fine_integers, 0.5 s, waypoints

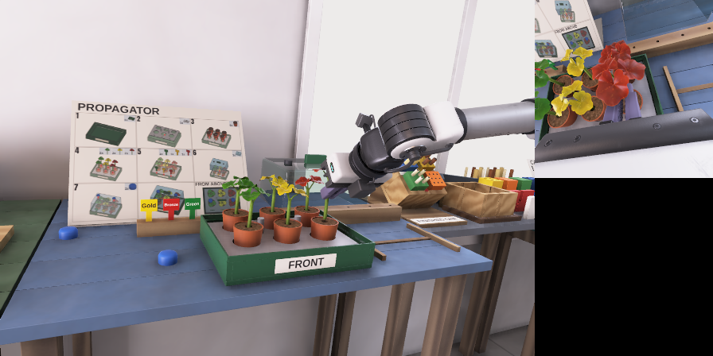R 734 192 133, 76 18 -62, 22 -98 -1, 6. Base. Camera 82 436 301, 96 -17 -21, -16 -98 8
73411,19224,13331,-27203,-2976,-13115,587,0,0,0

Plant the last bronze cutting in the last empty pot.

73348,19166,9940,-27197,-2986,-13119,628,2,3,0
